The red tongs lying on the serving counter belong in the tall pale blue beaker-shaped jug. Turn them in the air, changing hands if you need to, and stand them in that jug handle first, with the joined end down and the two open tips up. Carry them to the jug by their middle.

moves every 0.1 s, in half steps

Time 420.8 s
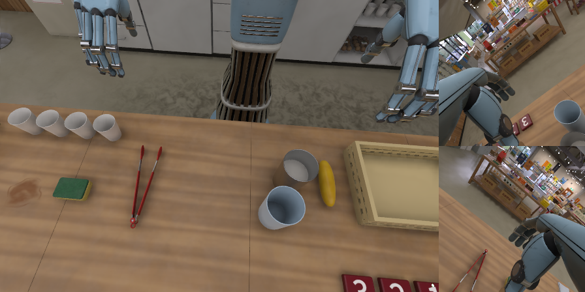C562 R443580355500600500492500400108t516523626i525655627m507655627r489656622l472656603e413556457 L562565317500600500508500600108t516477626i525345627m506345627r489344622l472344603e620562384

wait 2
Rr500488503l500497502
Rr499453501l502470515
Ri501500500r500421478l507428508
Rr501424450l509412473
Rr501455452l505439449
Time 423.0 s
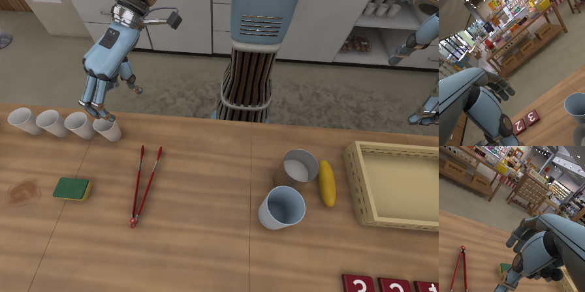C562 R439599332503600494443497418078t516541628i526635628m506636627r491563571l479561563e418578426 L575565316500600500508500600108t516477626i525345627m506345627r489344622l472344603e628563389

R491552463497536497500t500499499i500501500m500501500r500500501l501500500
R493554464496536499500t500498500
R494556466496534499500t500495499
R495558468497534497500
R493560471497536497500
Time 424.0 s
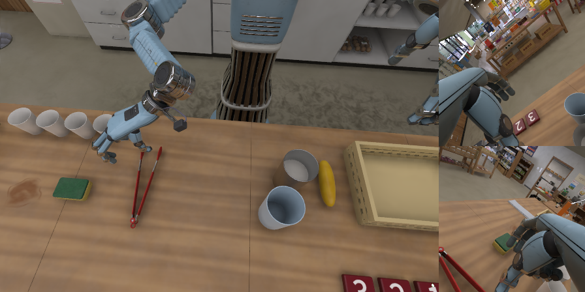C562 R435632314502599486404498473078t516542627i526636628m506636627r491563572l480561563e442596401 L575565316500600500508500600108t516477626i525345627m506345627r489344622l472344603e628563389

R497564484495534497500
R498566488495530497500
R498570492498526499500
R499564496498518499500
R499546498
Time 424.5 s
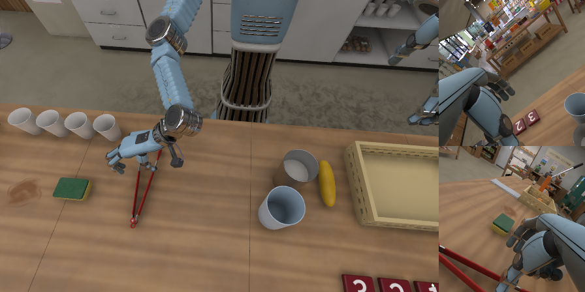C562 R435650311500599483400500499078t516542627i526636628m506636627r491563572l480561563e458602393 L575565316500600500508500600108t516477626i525345627m506345627r489344622l472344603e628563389

R498526501
R499510502500500500500
hold
hold
R498520501
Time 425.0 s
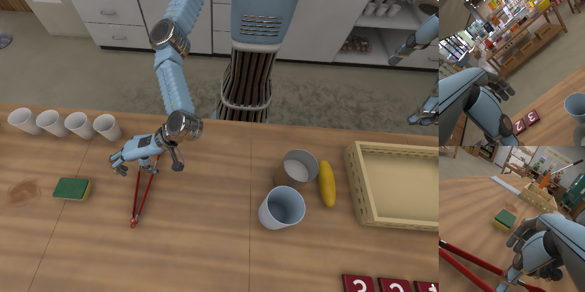C562 R435653311500598483400500500078t516542627i526636628m506636627r491563572l480561563e459603393 L575565316500600500508500600108t516477626i525345627m506345627r489344622l472344603e628563389

R498542501t500505500i500496500m500495500
R500556500
R500556500t500501500i500500499m501500500
R501544502t500504500i500497500m500497500r500500498l500500499
R499528502t499500500i500498500m500499500r499500500l501500500
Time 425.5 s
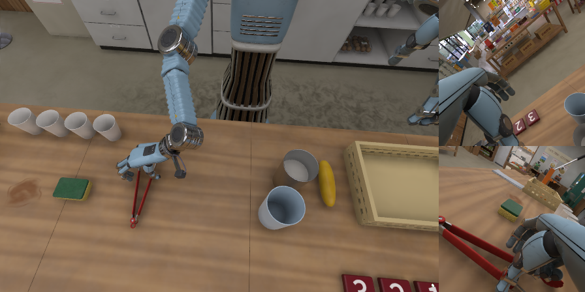C562 R435667311500599483400500500071t516546628i526634627m507633627r491563571l480561563e465607393 L575565316500600500508500600108t516477626i525345627m506345627r489344622l472344603e628563389

R498512501t500501500
Rt500499500r500500501l501500501
hold
Rt500506500i500494500m500494500
R501500502t500512500i500488500m500488500
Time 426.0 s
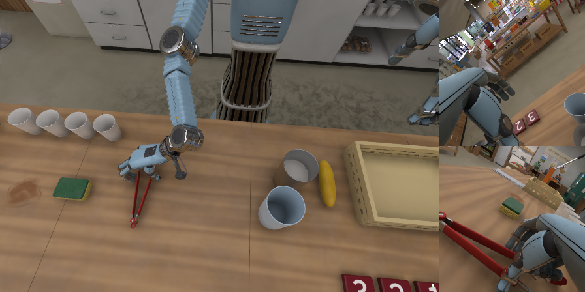C562 R435668311500598483400500500062t516550628i526628627m507628627r491563572l480561563e466608393 L575565316500600500508500600108t516477626i525345627m506345627r489344622l472344603e628563389

Rt500512500i500488500m500488500
Rt500512499i500488500m500488500
Rt500499500i500501500m501500500
Rt500504500i499498500m500498499r500500498l500500498
Rt501510499i499494499m500495498r500499496l501500496
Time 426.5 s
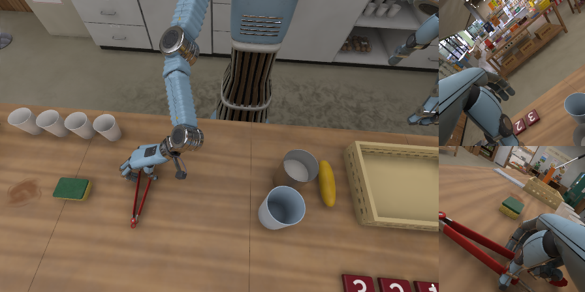C562 R435668311500598483400500500045t516558628i525619628m507620627r491563571l479561562e466608393 L575565316500600500508500600108t516477626i525345627m506345627r489344622l472344603e628563389

Rt501518499i499489499m499489498
Rt501515498r500500496l501500496
Rt501520496i499483498m499484498r500500496l501500497
Rt501516495i499484497m500486498r499500496l501500497
R500498500i499486497m500488498r499500496l501500497
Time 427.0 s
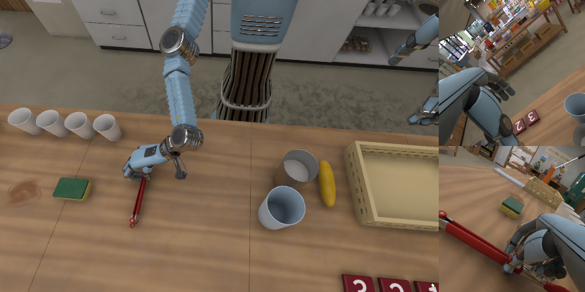C562 R435669311500598483400500500006t516579625i525603626m506602625r491562565l480561557e466608393 L575565316500600500508500600108t516477626i525345627m506345627r489344622l472344603e628563389

Rt501509498i499491498m500493499r499500496l500500497
Rt501505498i500494499m500496500r500500496l500500497
Rt500501500i500497500m500499501r500500496l500500497
Rt500499499i500499500m500501501l500501497
Rt500498500i500501501m500502501r499501498
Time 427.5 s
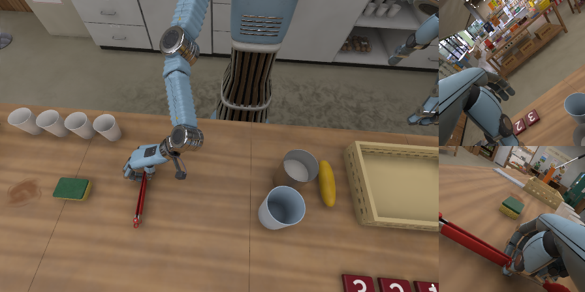C562 R435668311500598483400500500009t516576626i525602626m506602626r491561559l478562552e466608393 L575565316500600500508500600108t516477626i525345627m506345627r489344622l472344603e628563389

Rt500501500i500498501m500499501r499502499l500501498
Rt500502499l501500500
R500494500r500502501l501500502
R502476499t501505498i500497499m500497499l501500501
R504454499501500502500i500497499r500502500l501500500
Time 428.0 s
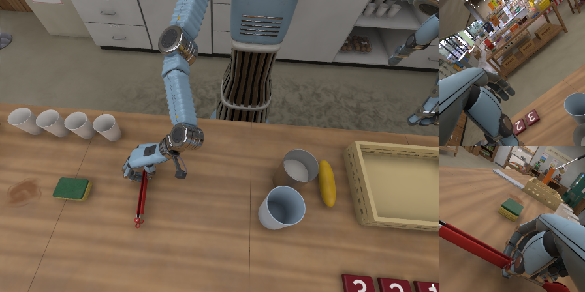C562 R435665310500598483400500500010t516575626i526601627m507602627r491564560l479562553e465607393 L575565316500600500508500600108t516477626i525345627m506345627r489344622l472344603e628563389

R510434497502492508500r499501498l501500498e471478500
R519420494504484513500t501505499i499497499m500497500
R521428494508478519500i499496499l500500499
R523444493508474520500t501505498m500497499
R525452492506474521500
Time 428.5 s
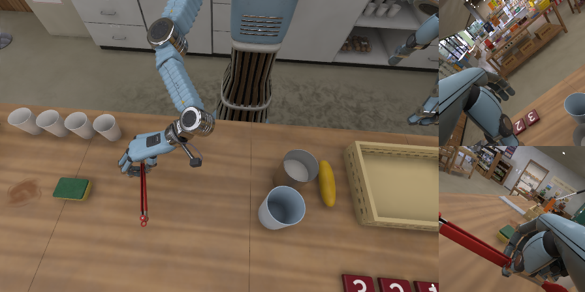C562 R440647309487598487403485481007t516576626i525600627m507600627r490564558l478562551e458602394 L575565316500600500508500600108t516477626i525345627m506345627r489344622l472344603e628563389

R525454492507474523500t500506498i500496499m500497499
R527454492507474523500
R529456493507474523500t500505499
R533456490506474521500t501506499
R534456490506474521500
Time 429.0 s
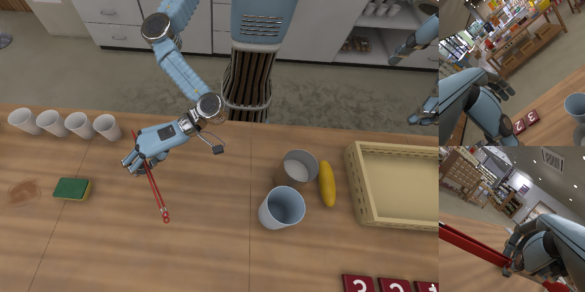C562 R447634306469594487417467456007t515576626i526600627m507600627r490564558l478562551e454599394 L575565316500600500508500600108t516477626i525345627m506345627r489344622l472344603e628563389

R536458489509474522500e491476497
R536458489507474523500e491474497
R538458488506474521500i499496499m500496499l501500499
R541460490508472520500
R541462490508472520500
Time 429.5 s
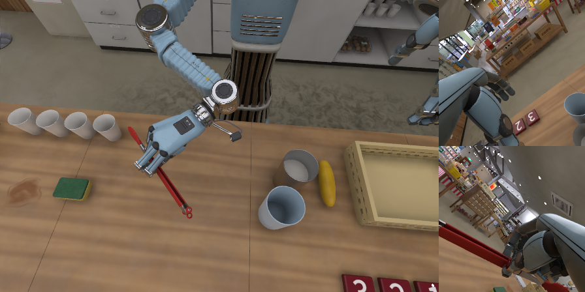C562 R457623303453587484440455434007t516577627i526600627m507600627r490564558l478562551e452593393 L575565316500600500508500600108t516477626i525345627m506345627r489344622l472344603e628563389

R542460487506474521500
R544462487506474521500
R547464488506474521500
R547464488507474523500
R546466486507474523500e500470494
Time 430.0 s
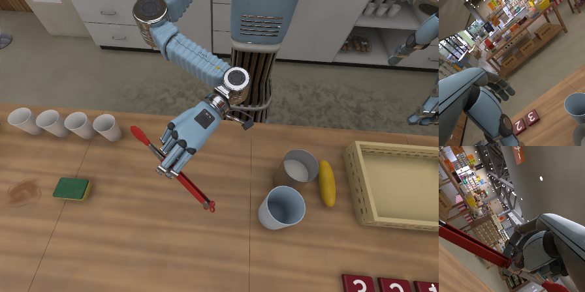C562 R469612299440576476469450419007t516577627i526599627m507600627r490564558l478562551e452588392 L575565316500600500508500600108t516477626i525345627m506345627r489344622l472344603e628563389

R548466486506474521500
R550468487506474521500
R552470486506472521500
R550470487506472521500
R550470487506474521500
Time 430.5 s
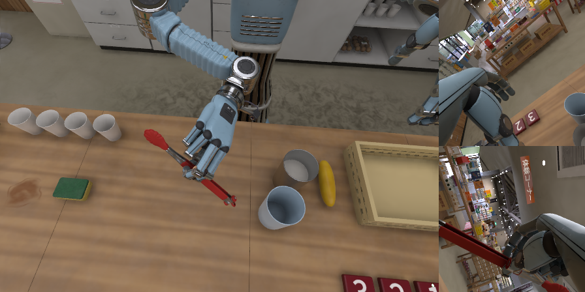C562 R483603294433564464502453412007t516577627i526599627m507600627r490564558l478562551e453581390 L575565316500600500508500600108t516477626i525345627m506345627r489344622l472344603e628564389

R550474485506474521500e508470493
R552474484506472521500
R552476486507472523500
R552478486507474523500
R554478484508474520500
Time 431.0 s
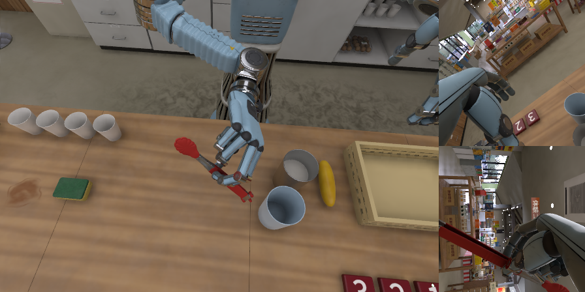C562 R498597289431552451534463413007t516577627i526599627m507600627r490564558l478562551e455573389 L575565316500600500508500600108t516477626i525345627m506345627r489344622l472344603e628563389

R554480484508474520500
R554482486506472521500e511470497
R554484486506472521500
R552486486506474521500
R552490486506474521500
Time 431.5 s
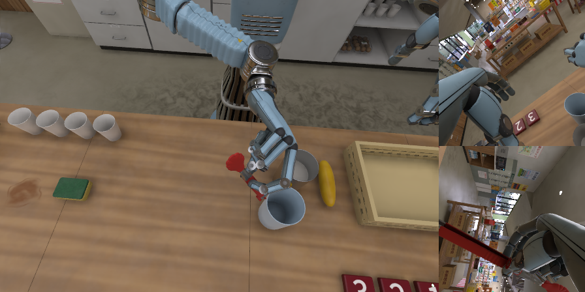C562 R513592284435542437561479424007t516577627i526599627m507600627r490564558l478562551e460566387 L575565316500600500508500600108t516477626i525345627m506345627r489344622l472344603e628563389

R554488484506472521500
R554490484506472521500
R554492484506474521500
R559494482508476519500e543470489
R561496481507480515500e553474490
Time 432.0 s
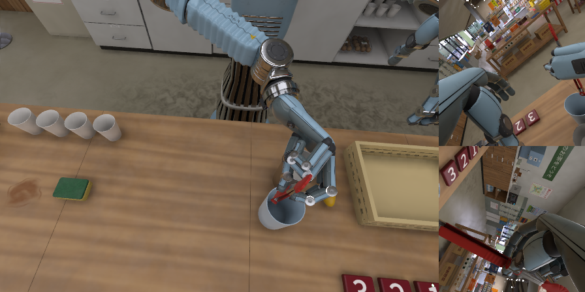C562 R529590278444534424580498440007t516577627i526600627m507600627r490564558l478562551e469560385 L575565316500600500508500600108t516477626i525345627m506345627r489344622l472344603e628563389

R552496484502488508500
R534498490501496502500
R513500496
R502500501500500500500
hold
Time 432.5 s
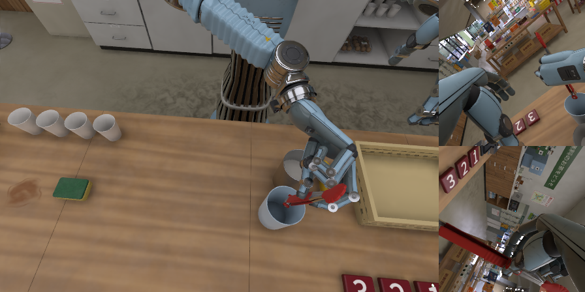C562 R536590276446533423582500443007t516577627i526600627m507600627r490564558l478562551e477558383 L575565316500600500508500600108t516477626i525345627m506345627r489344622l472344603e628564389

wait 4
R499496502
hold
hold
hold
R501516502
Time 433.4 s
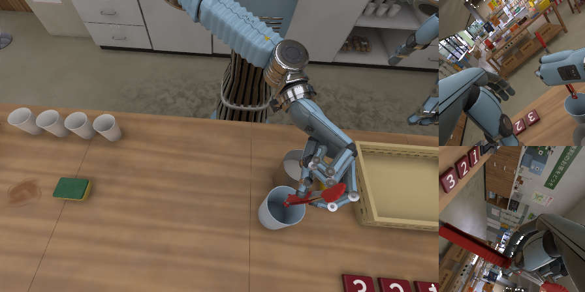C562 R536590276446533423582500443007t516577627i526600627m507600627r490564558l478562551e476558384 L575565316500600500508500600108t516477626i525345627m506345627r489344622l472344603e628564389

R501536504498500501500
R501560504496500499500t502506498m499496499
R503574503495500497500
R504580505496500499500
R501580504494500500500e506562498
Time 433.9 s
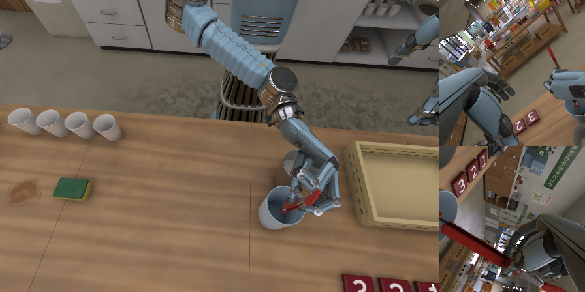C562 R536606276446532422582498443007t517576627i526600627m506599627r490564558l478562551e476572382 L575565316500600500508500600108t516477626i525345627m506345627r489344622l472344603e628564389

R501580502
R501578504
R501570502
R501560502
R501542502
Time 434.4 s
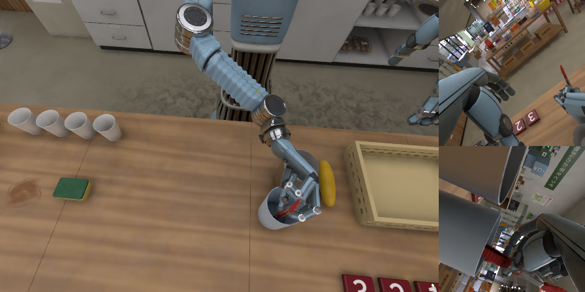C562 R537627277446530421582497443007t517576627i526600627m506599627r490564558l478562551e479588383 L575565316500600500508500600108t516477626i525345627m506345627r489344622l472344603e628564389

R499524502
R499510502
hold
hold
Rt500504499i499497499m500497499
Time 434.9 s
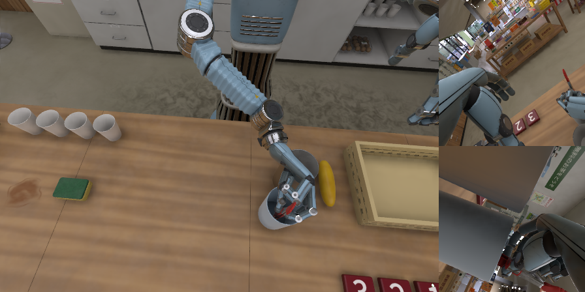C562 R537631277446530421582497443007t517576627i526600627m506599627r490564558l478562551e479591384 L575565316500600500508500600108t516477626i525345627m506345627r489344622l472344603e628564389

Rt500501500i500499500m500499500
Rt500499500i500501500m500501500l500500501
Rt500495500i500503500m500504500l500500501
Rt500495501i500505500m500505500l501500500
Rt500488500i500517500m500516500r500501504l502498504
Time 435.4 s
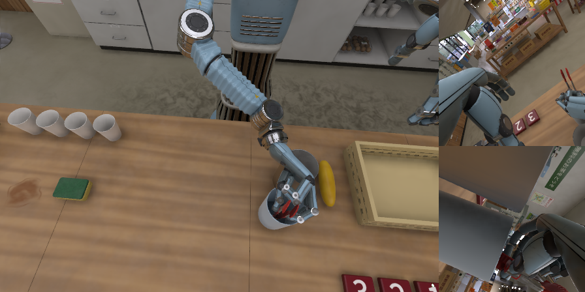C562 R537630277446530421582497443020t517569628i526605627m507605627r490564558l478562551e479590384 L575565316500600500508500600108t516477626i525345627m506345627r489344622l472344603e628564389

Rt500486499i499521500m500520500r500499505l501499504
Rt501489497i500523498m500523498r500499510l501499508
Rt501495497i499512499m500516498r500500506
Rt500498499i500501500m500506499r500501505l501501504
Rt499498502i500494501m500495501r500500503l501500502
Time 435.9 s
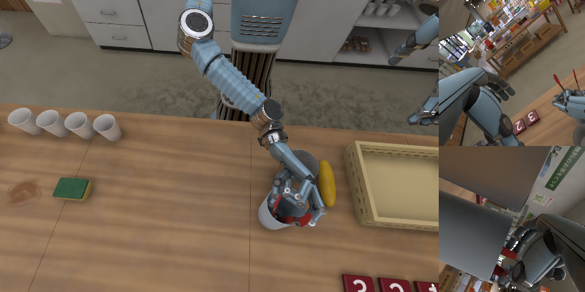C562 R537630277446530421582497443055t518557626i525627627m507631626r490564568l479561560e479590384 L575565316500600500508500600108t516477626i525345627m506345627r489344622l472344603e628564389

Rt499499502m500492501r500500503l501500502
Rt499500500m500493501
Rt500503498r500500502l501500502
Rl501500501
Rt500501500i500499500l501500500
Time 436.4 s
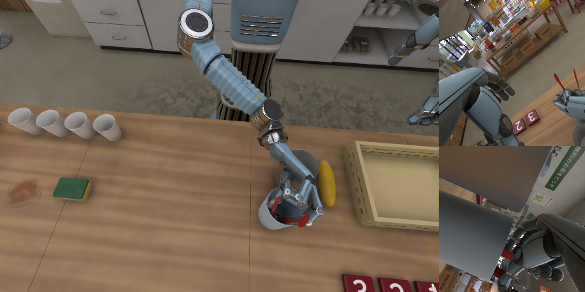C562 R537630277446530421582497443051t516556628i525623627m507623627r490564571l479561563e479590384 L575565316500600500508500600108t516477626i525345627m506345627r489344622l472344603e628564389

R500500500i500498500m500498500r500500499l501500499
Ri500499500m500499500l500500499
Rt500499500i500502500m500501500r500500499l499500500
Rt500497500i500505500m500504500r500500501l500500501
Rt500495500i500507500m500506500r500500501
Rt500493500
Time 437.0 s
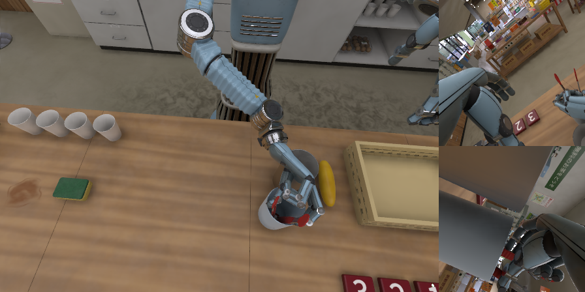C562 R537630277446530421582497443057t516553628i525626627m507626627r491563571l478561563e479590384 L575565316500600500508500600108t516477626i525345627m506345627r489344622l472344603e628564389

Rt500494500l501500500
Rt500497500
R501498502t500495500i500506500m500506500l501500500
R505496511t500488499i500514500m500513500r500500501
R512492519
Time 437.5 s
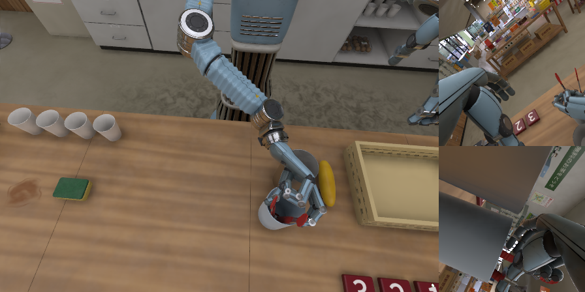C562 R537630278446530421582497443074t516544628i526635628m507635627r491563571l479561563e479590384 L575565316500600500508500600108t516477626i525345627m506345627r489344622l472344603e628564389

R522486531e495484497
R530480543i500502500e495480497
R534474550m500501500e495480497
R534470550e497480497
R534468550e501480496
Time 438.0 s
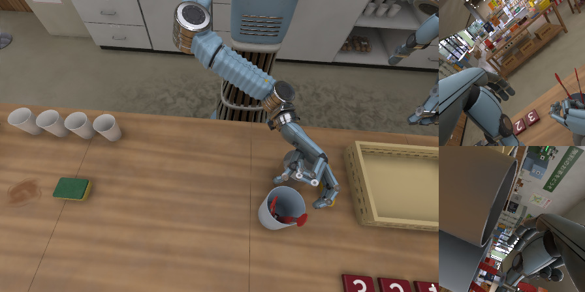C562 R545624289447530421582496443090t516536627i526642628m507642627r491563572l479561563e477585383 L575565316500600500508500600108t516477626i525345627m506345627r489344622l472344603e628563389

R533466548e501480498
R532466545e507480496
R527470540e507482496
R519478528
R512484517
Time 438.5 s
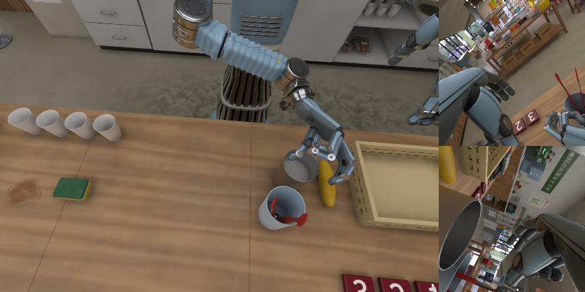C562 R553616300446530421582497443090t516536627i526642628m507642627r491563572l479561563e478581382 L575565316500600500508500600108t516477626i525345627m506345627r489344622l472344603e628564389

R507492508
hold
hold
hold
hold
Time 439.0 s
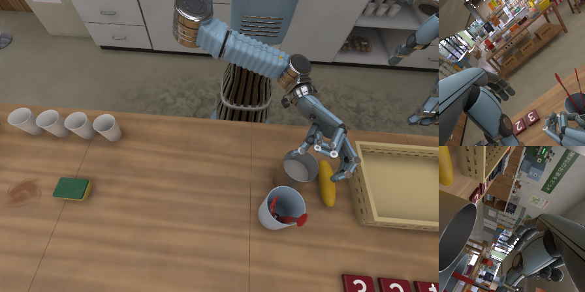C562 R554615301446530421582497443090t516536627i526642628m507642627r491563572l479561563e479580382 L575565316500600500508500600108t516477626i525345627m506345627r489344622l472344603e628564389

hold
hold
hold
hold
hold
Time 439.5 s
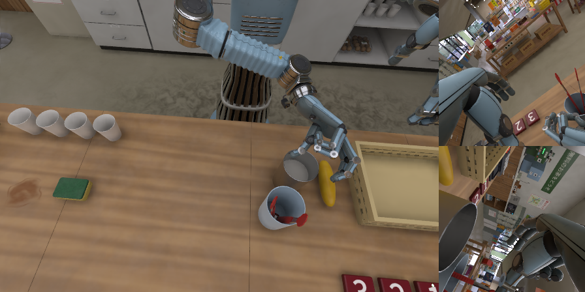C562 R554615301446530421582497443090t516536627i526642628m507642627r491563572l479561563e479580382 L575565316500600500508500600108t516477626i525345627m506345627r489344622l472344603e628564389

done
